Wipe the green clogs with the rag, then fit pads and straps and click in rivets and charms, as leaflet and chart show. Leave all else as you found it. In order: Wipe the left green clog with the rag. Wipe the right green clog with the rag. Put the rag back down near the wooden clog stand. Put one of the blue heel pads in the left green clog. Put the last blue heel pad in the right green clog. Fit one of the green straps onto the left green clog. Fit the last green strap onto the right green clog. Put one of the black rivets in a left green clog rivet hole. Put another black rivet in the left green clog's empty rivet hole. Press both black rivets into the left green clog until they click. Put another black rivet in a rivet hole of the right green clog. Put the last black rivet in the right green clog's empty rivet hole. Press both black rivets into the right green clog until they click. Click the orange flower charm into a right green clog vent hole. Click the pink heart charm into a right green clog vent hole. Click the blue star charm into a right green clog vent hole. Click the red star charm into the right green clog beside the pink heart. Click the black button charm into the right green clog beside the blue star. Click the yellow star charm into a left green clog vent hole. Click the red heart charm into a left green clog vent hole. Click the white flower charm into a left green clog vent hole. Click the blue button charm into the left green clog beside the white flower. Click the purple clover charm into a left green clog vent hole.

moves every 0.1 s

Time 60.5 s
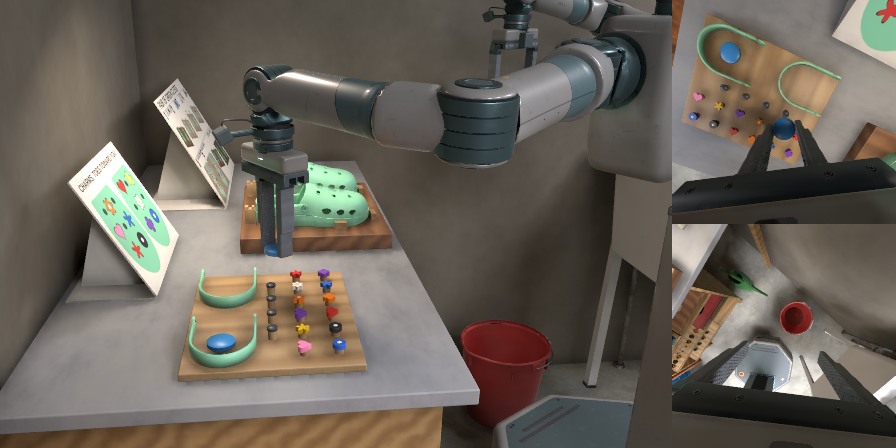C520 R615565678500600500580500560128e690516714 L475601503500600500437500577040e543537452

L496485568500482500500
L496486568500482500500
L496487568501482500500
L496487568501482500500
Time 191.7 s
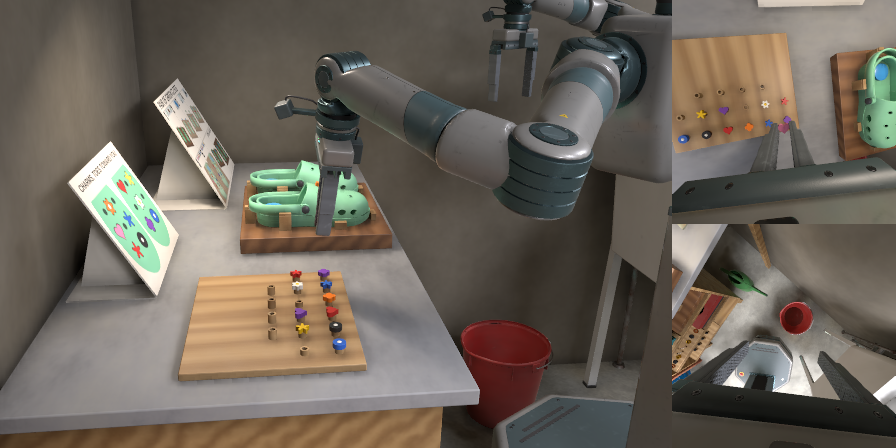C520 R615565679500600500580500560128e690516714 L495594511487597519490480597020e563550441

L508485570508501505500e471498515
L509487570508501505500e469494516
L509489570508501505500e466493520
L508491570508501504500e463490523
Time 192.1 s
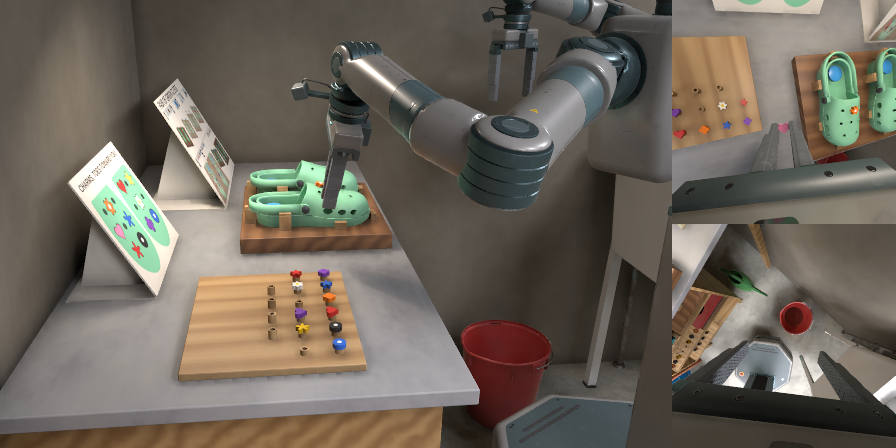C520 R616565679500600500580500560128e690516714 L497590535481595527492471596020e552548447

L508494570508500504500e461487527
L508499567507500504500e461484529
L508504563506500503500e463484528
L507507551505501503500e469485527
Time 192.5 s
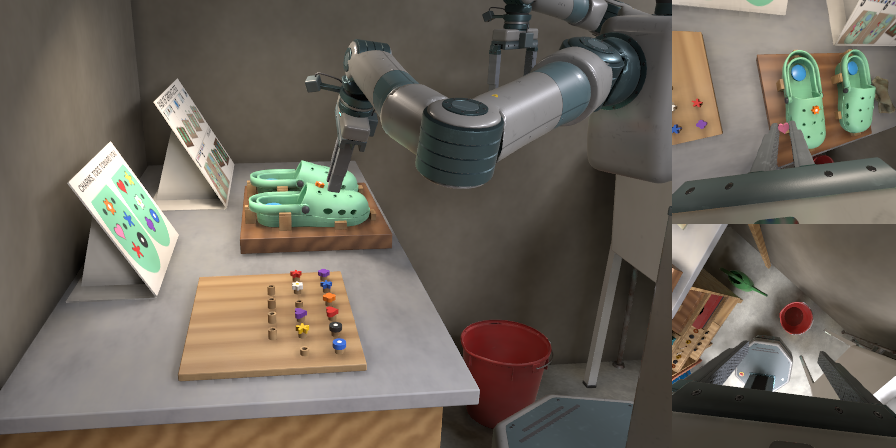C520 R615565679500600500580500560128e690516714 L500590558477591534494464593020e539544456

L505508538e476488521
L504505522e486493512
L502502510e492498508
Le497500503
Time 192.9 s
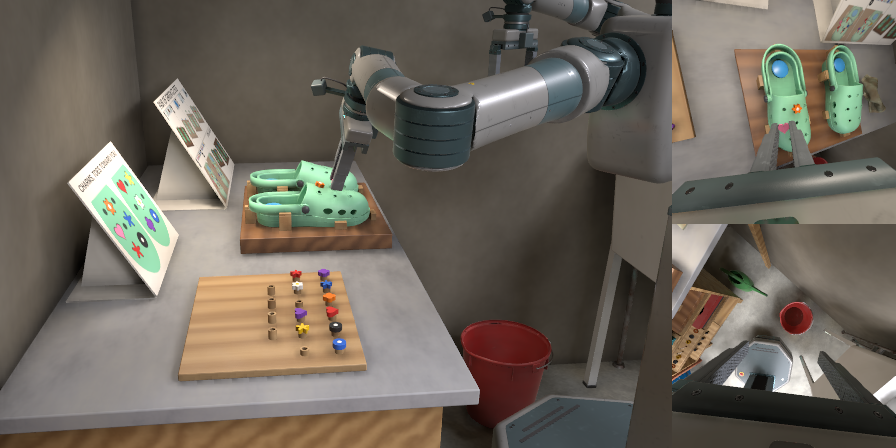C520 R615565679500600500580500560128e690516714 L501592568476590536495462592020e533541461

L501499500
hold
hold
L502506502
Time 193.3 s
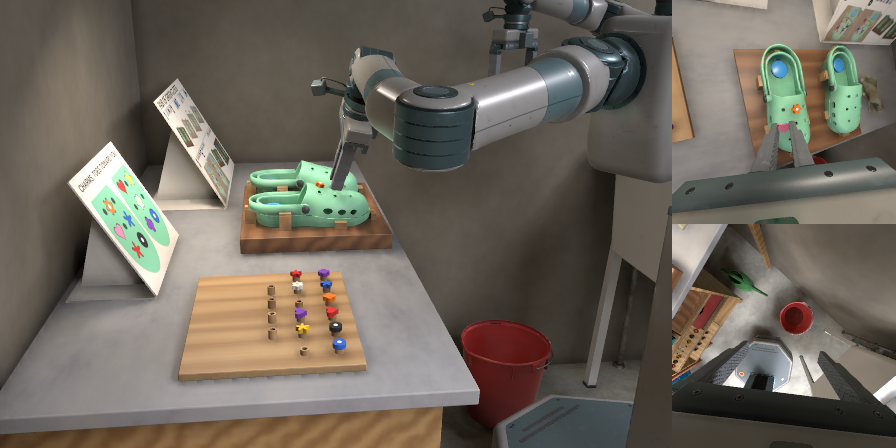C520 R615565678500600500580500560128e690516714 L501592568476590536495461592020e533541461

L503512505501500501500
L503515506
L502513506
L500511505
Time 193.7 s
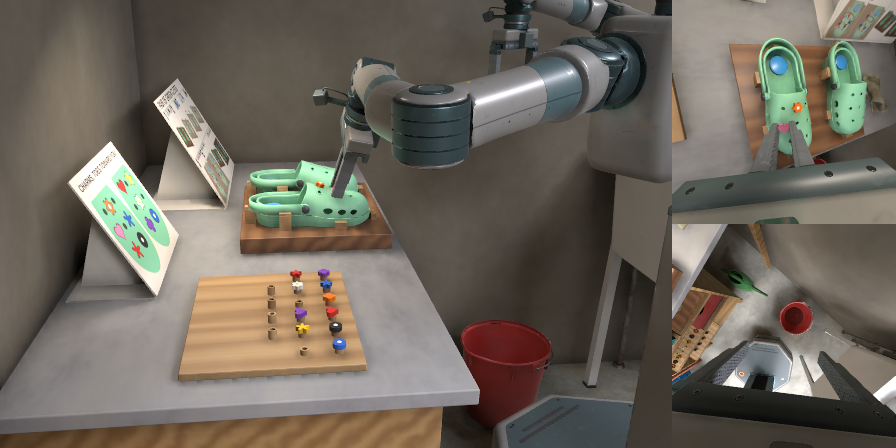C520 R615565678500600500580500560128e690516714 L501597570476590537495461592020e533540461

L499509504
L498509504
L499508503
L499508503
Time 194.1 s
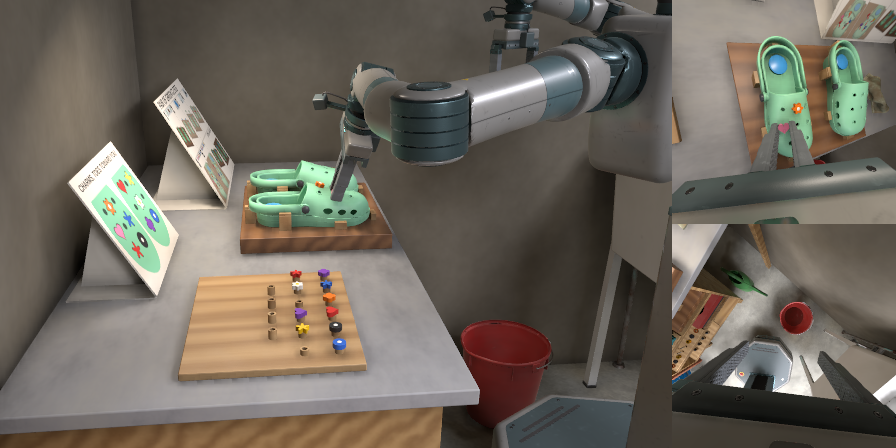C520 R616565678500600500580500560128e690516714 L500599571475589538496460592020e532540462

L499508503
hold
L499508502499500499500
hold
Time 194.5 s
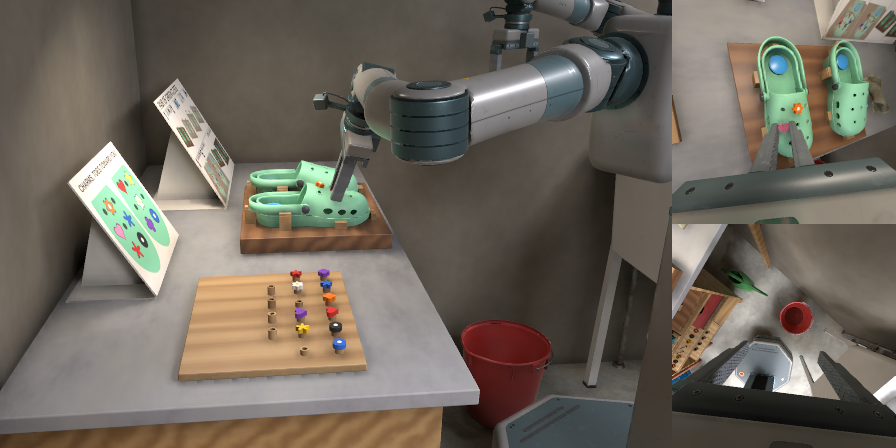C520 R616565678500600500580500560128e690516714 L500599571475589537495460592020e531540463

hold
L501503500
L502499499
L502498498
hold
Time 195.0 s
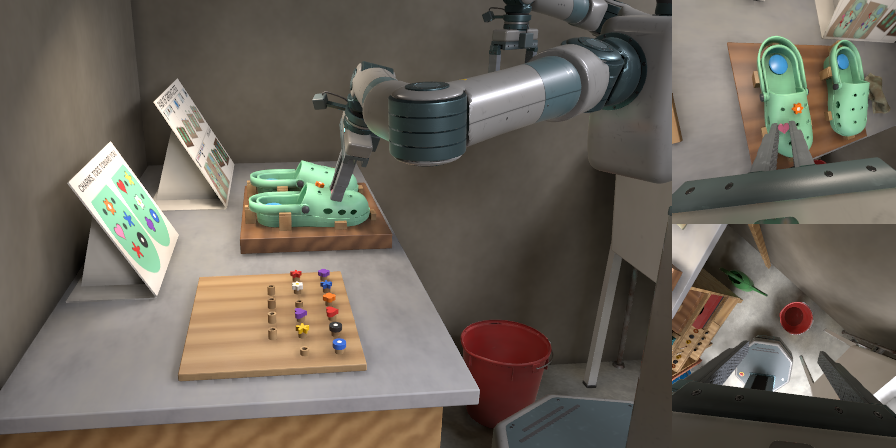C520 R615565679500600500580500560128e690516714 L500599571475590537495461592020e531540463

L502498499
hold
hold
hold
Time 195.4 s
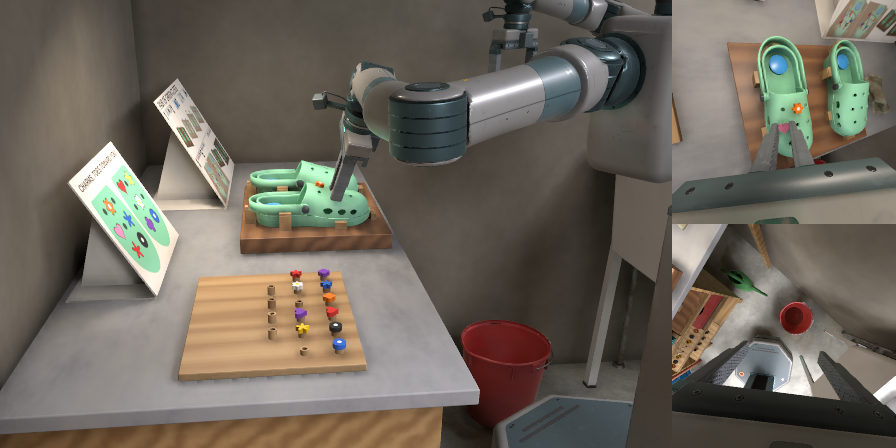C520 R615565679500600500580500560128e690516714 L500599571475590537495461592020e532540462

L502498499500500500510
hold
hold
hold
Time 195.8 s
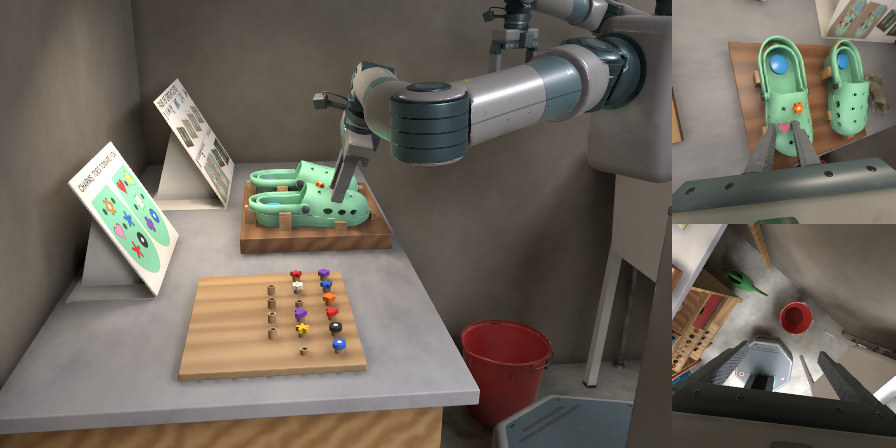C520 R616565678500600500580500560128e690516714 L501598571475590537495461592030e532540462

L502494498
L503487492499500500500
L503481481498500499500
L501479466496500497500e517510484
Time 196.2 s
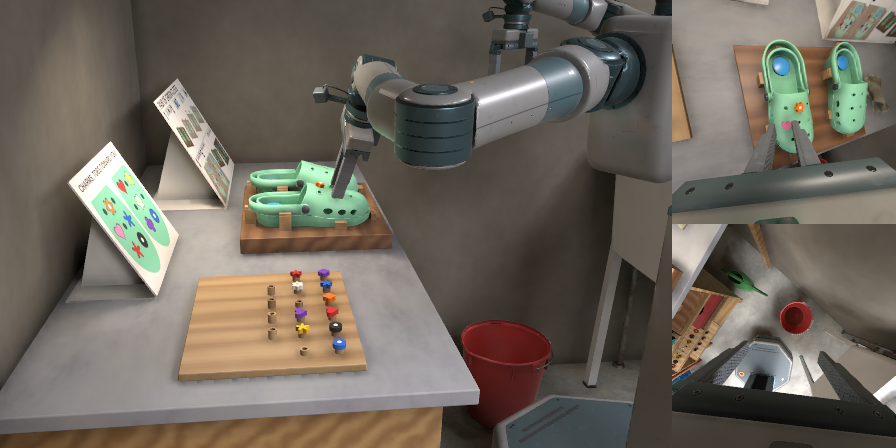C520 R615565679500600500580500560128e690516714 L501594567476590536495462592030e534540460

L499484451494500496500e523512481
L497493440491500494500e527514477
L497503435490499493500e527509479
L497510433488499492500e525507481
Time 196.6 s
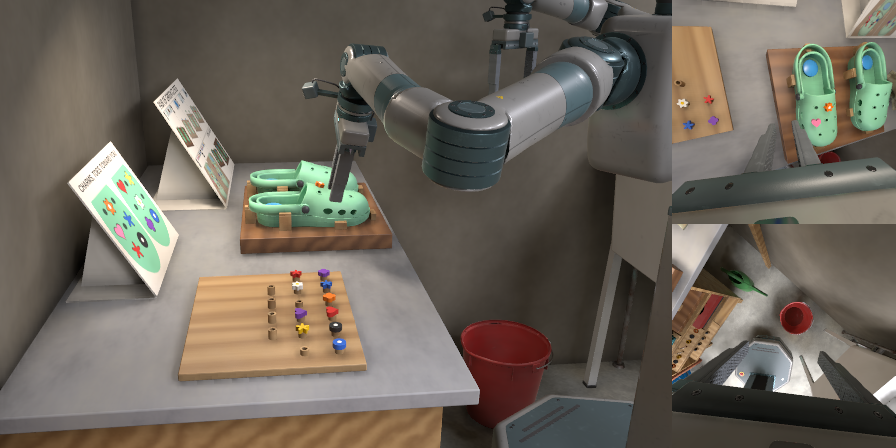C520 R615565678500600500580500560128e690516714 L500592547482595527492471595030e543545453

L497516432487500492500e524504482
L497519433487500492500e522502484
L497522433487500492500e520499486
L497525435488499492500e517498489
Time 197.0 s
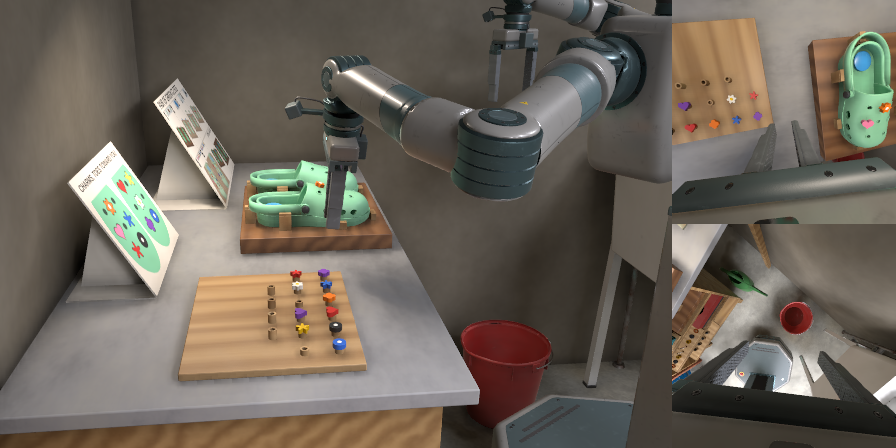C520 R616565678500600500580500560128e690516714 L498599525491599514490485598030e551546447

L497527439488499493500e515497490
L497529444490499494500e513498492
L498528453492500495500e510498494
L499525464494500497500e508501496
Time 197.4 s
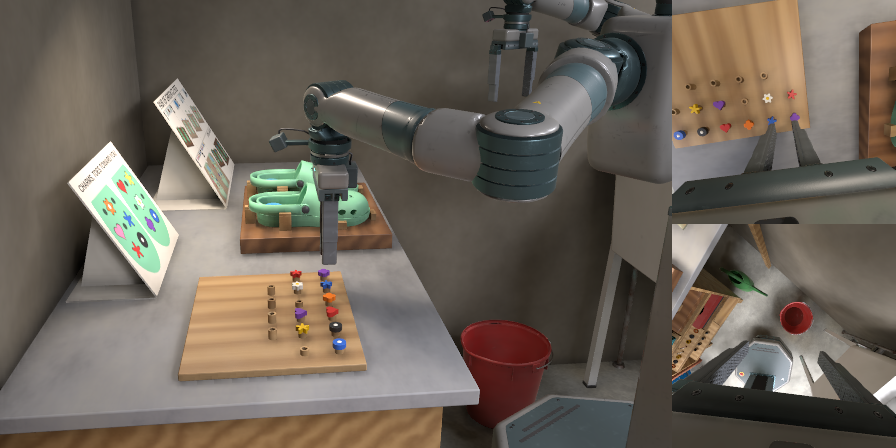C520 R615565678500600500580500560128e690516714 L497609507499600503489497599030e557546444

L500518476496500498500
hold
L501503495
hold
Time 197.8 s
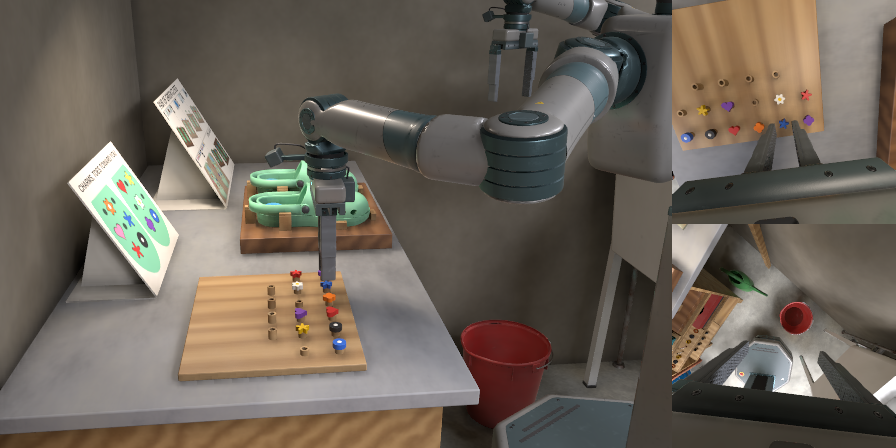C520 R615565679500600500580500560128e690516714 L497613502500600501489499599030e558546443

hold
L500505500499500501500
L500510500499501501500
L500513500
L500512499
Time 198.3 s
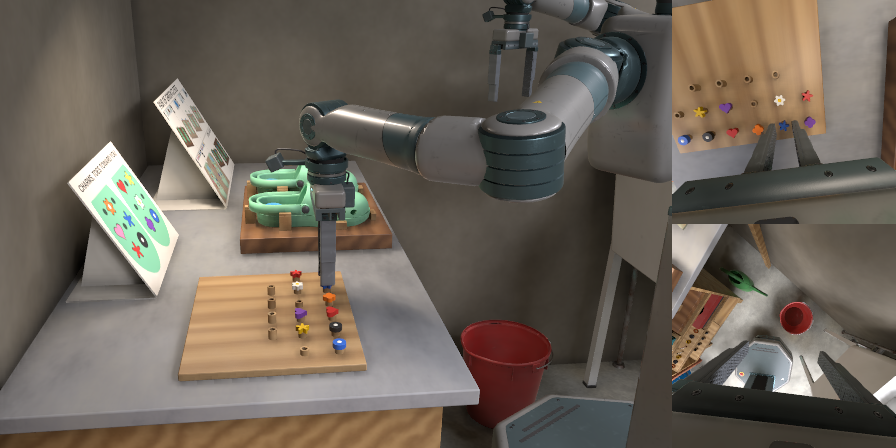C520 R615565678500600500580500560128e690516714 L497616502500600500490500599030e558546443

hold
L501503500
hold
hold
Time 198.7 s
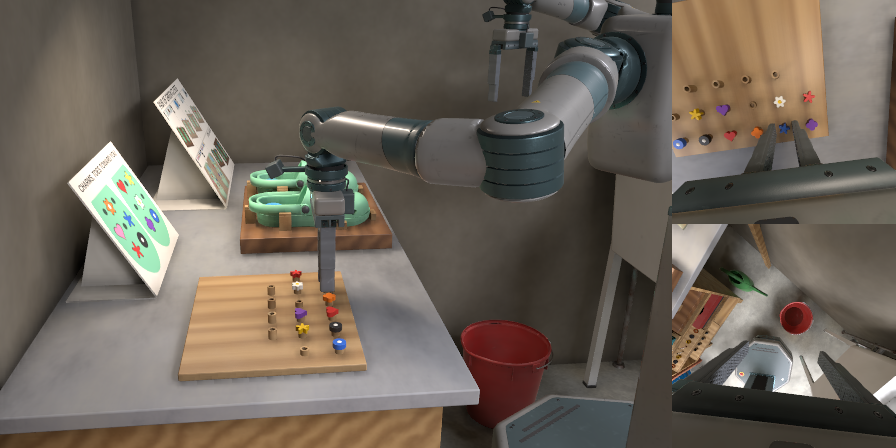C520 R615565678500600500580500560128e690516714 L497618502500600500490500599030e558546443

hold
L501498500500500500470
hold
hold
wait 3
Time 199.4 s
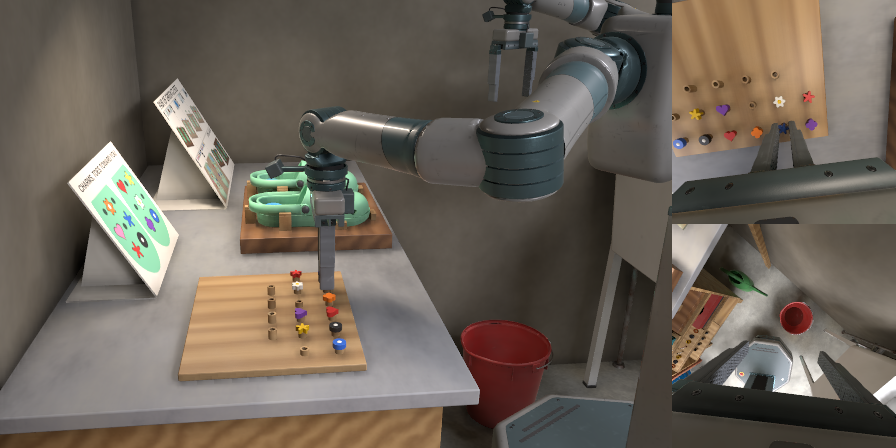C520 R615565678500600500580500560128e690516714 L497618502500600500490500599018e558546443

L502495500
L502487502
L502479509499500501500e493500504
L502473521497500501500
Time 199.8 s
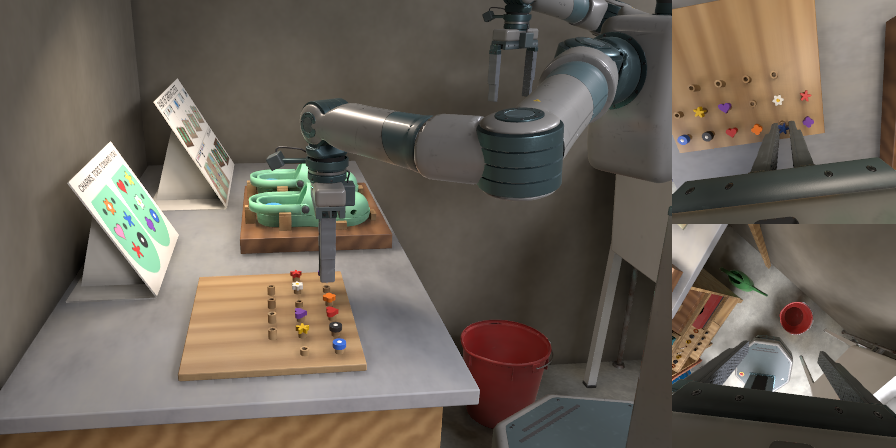C520 R616565678500600500580500560128e690516714 L497614504499600499490501599018e557545443

L502470535496500502500
L502469547494500502500
L503470555493500502500
L503471559492500503500
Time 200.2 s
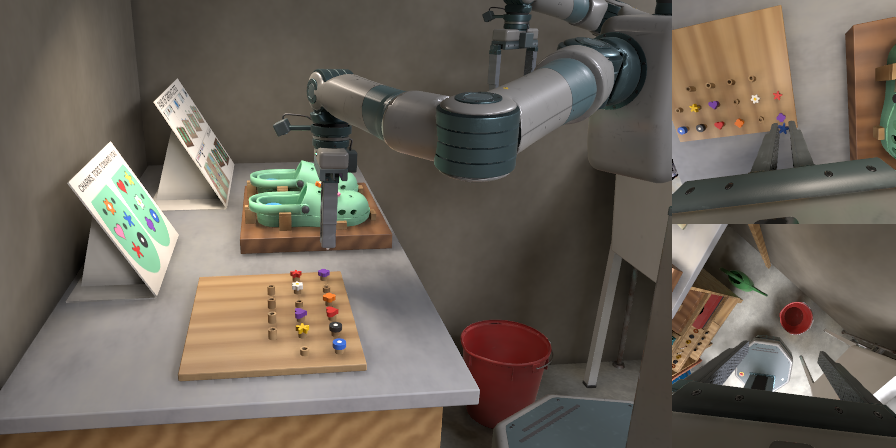C520 R615565679500600500580500560128e690516714 L497604520497600492490508599018e545541450

L503473561492500503500
L504476562491500503500
L504477562491501504500
L504479563491501504500
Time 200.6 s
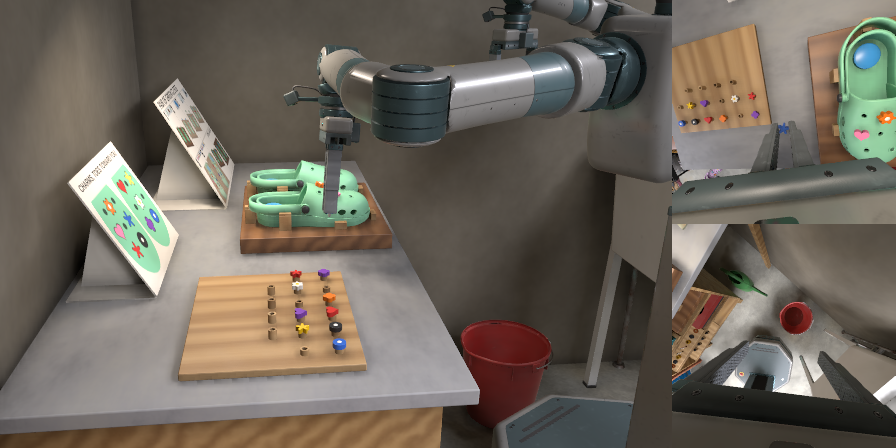C520 R615565679500600500580500560128e690516714 L498596541492598481490518598018e526535468

L504481563491500504500
L504483564491500503500e456480579
L503485564491500504500e462477581
L503487565492501504500e468480585
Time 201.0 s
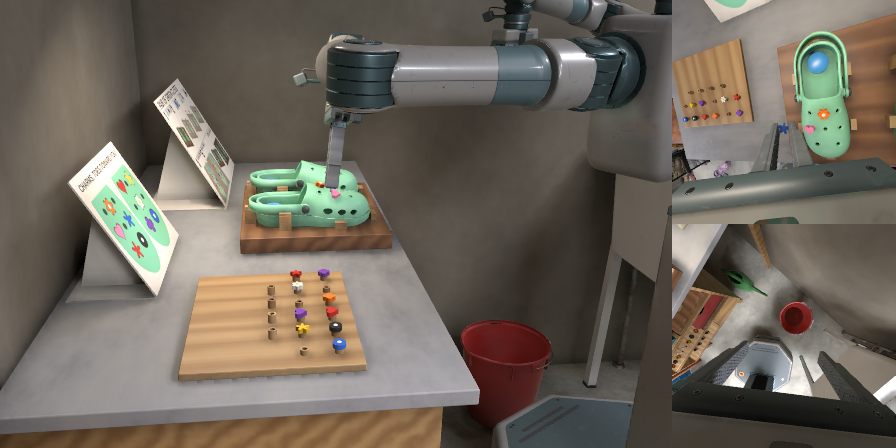C520 R615565679500600500580500560128e690516714 L498591562489595471489528595018e511528494

L503491563493501504500e475484583
L504498561494501503500e482483580
L504505552495500502500e489482571
L503508541496500502500e494485556
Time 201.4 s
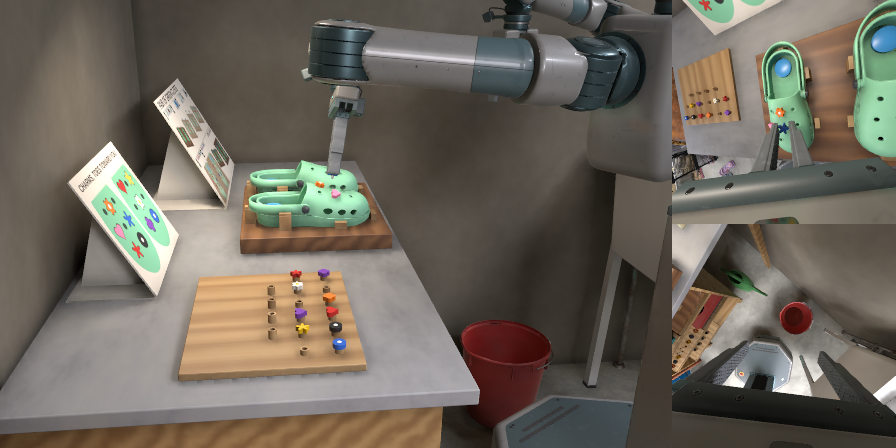C520 R615565679500600500580500560128e690516714 L499591582486592463488536593018e503522520

L502507527e497491537
L502504514e499495521
hold
hold
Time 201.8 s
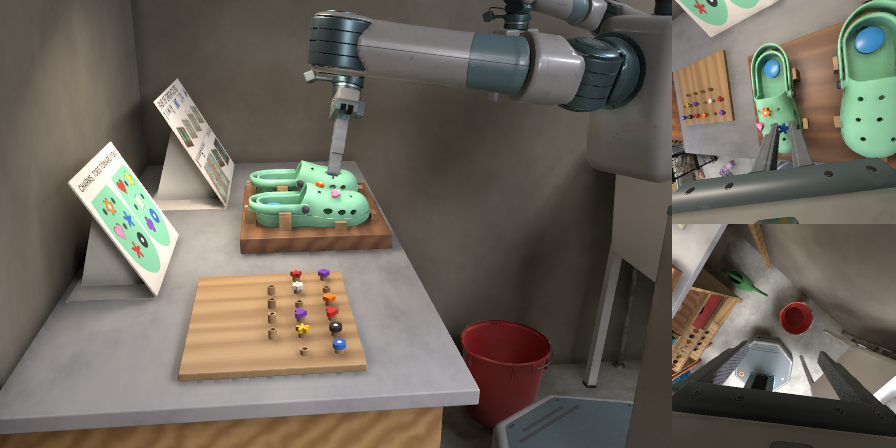C520 R616565678500600500580500560128e690516714 L499592588485591462488537592018e503519529

hold
hold
L502505497
L502511495
L502515493
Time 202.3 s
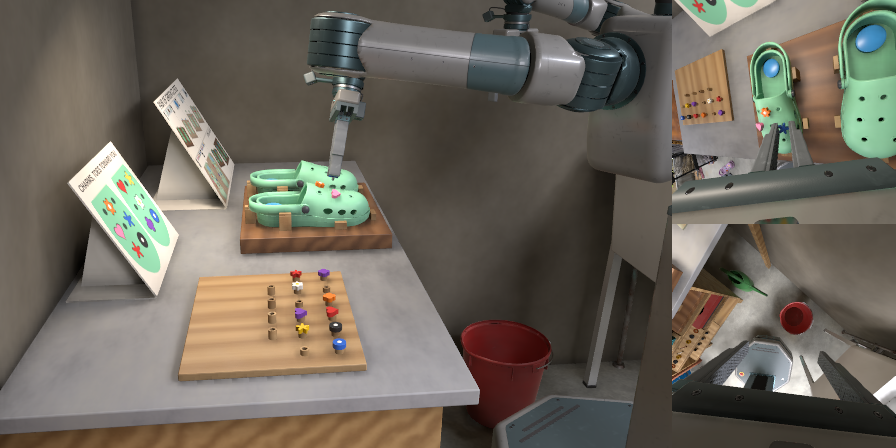C520 R616565679500600500580500560128e690516714 L499594587485591462488537592018e503520529

L501513494
L500511495
L500509496
L500508496
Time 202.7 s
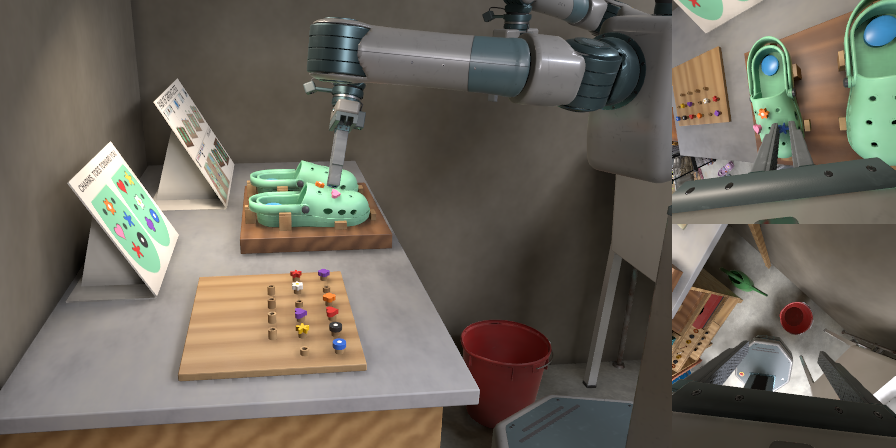C520 R615565679500600500580500560128e690516714 L499598585485591462488537592018e502522527

L500508496
hold
L500508496
hold
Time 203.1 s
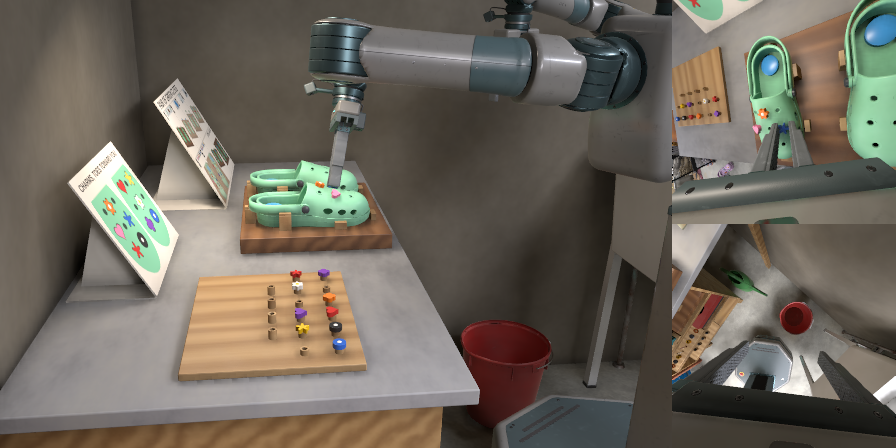C520 R616565679500600500580500560128e690516714 L499599585484591462488537592018e502522527

hold
L501502498
L501498500
L501497500
hold
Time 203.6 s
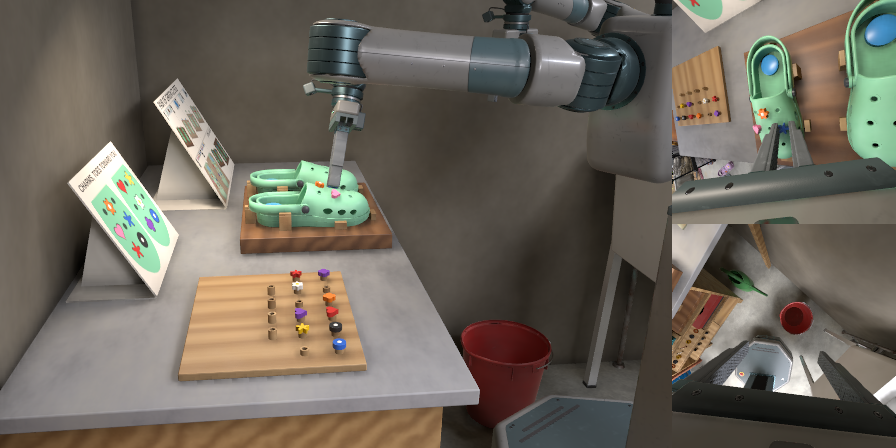C520 R615565679500600500580500560128e690516714 L499599585485591462488537592018e502522527

L502497500
hold
hold
hold
hold
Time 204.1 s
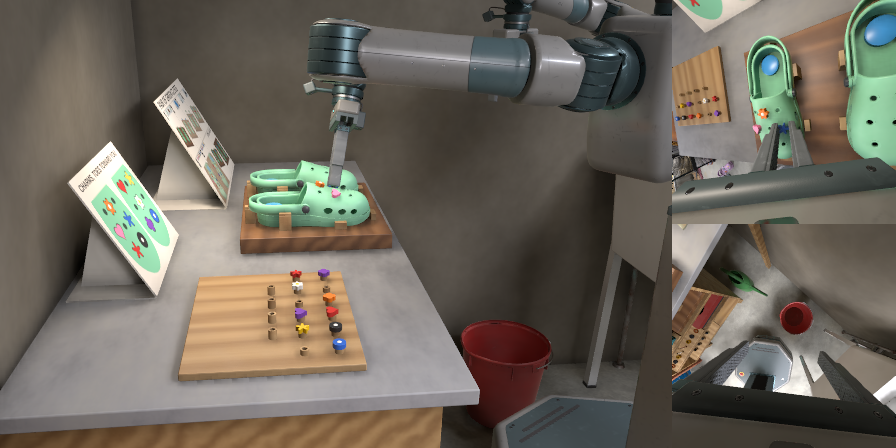C520 R615565678500600500580500560128e690516714 L499598585485591462488536592018e502522527

L501498500499500500512
hold
hold
hold
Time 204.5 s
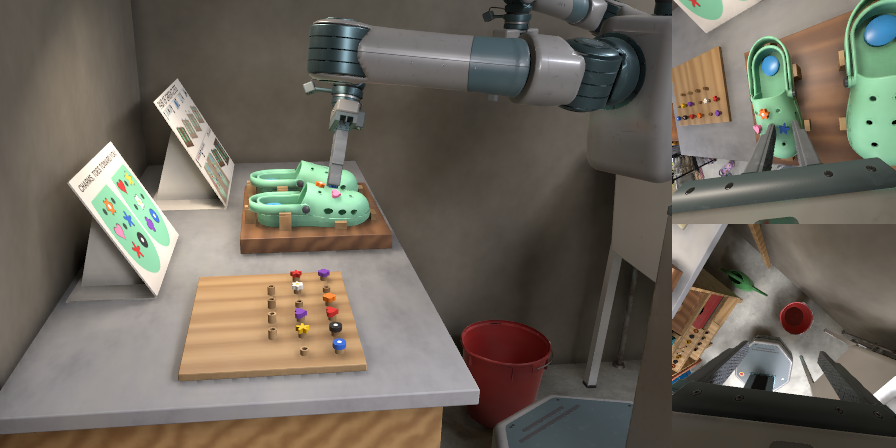C520 R616565679500600500580500560128e690516714 L499598585485591461488537592030e502522528

L501498500
L499492501
L494483503501500500500
L481477500502500500500
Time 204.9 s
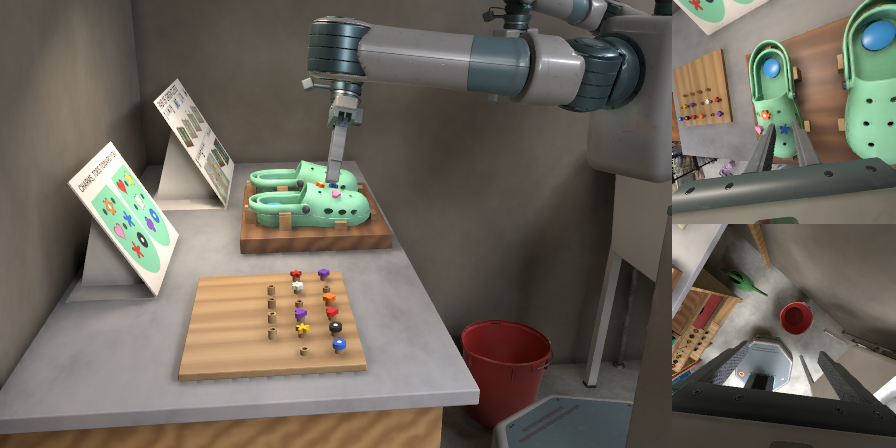C520 R615565679500600500580500560128e690516714 L498595586485591462488537592030e502521528

L466474494504500499500
L454477484505500498500e503496476
L448481474506500498500e505497467
L450488465507500498500
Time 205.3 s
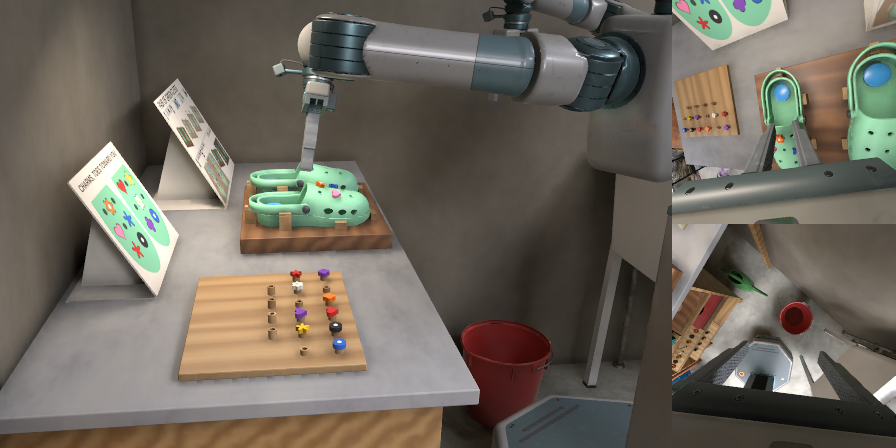C520 R615565679500600500580500560128e690516714 L482588581488594467489531594030e504519520

L454494457507500498500
L461501450508500498500
L468507446508499498500
L476513442508499498500
